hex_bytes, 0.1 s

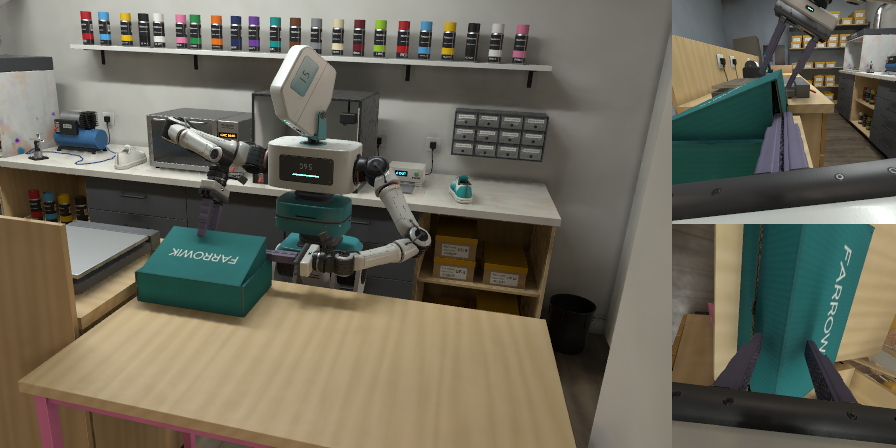R -388 590 1615, -12 88 -47, -20 -48 -85, 61. L -203 637 1588, -97 0 23, 23 -12 97, 2. Base. Camera 747, 1 32 95, 100 -4 0

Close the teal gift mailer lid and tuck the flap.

80180481580080080085C800800800800800800FA3800800800
